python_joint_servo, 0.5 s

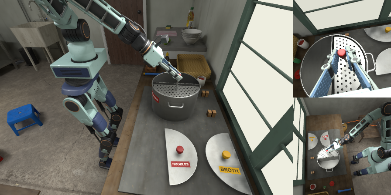R joints 87 45 70 131 -134 14 -94, 544 -156 260, 73 7 -68, 9 -100 0, 21. Torso joints 424. Base. Camera 462 -736 587, -8 78 -63, 100 9 -3
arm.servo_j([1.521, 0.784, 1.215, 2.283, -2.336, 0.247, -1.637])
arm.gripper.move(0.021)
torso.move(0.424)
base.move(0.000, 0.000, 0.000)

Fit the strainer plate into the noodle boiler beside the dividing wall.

arm.servo_j([1.481, 1.042, 1.150, 2.284, -2.520, 0.421, -1.652])
arm.gripper.move(0.000)
